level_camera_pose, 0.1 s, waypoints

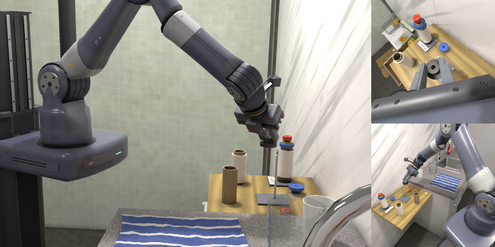R 225 283 1155, 40 71 57, 82 1 -58, 27. Base. Camera 476, 0 21 98, 100 -1 0
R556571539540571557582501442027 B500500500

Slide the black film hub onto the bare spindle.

R563572544540571557581501442018
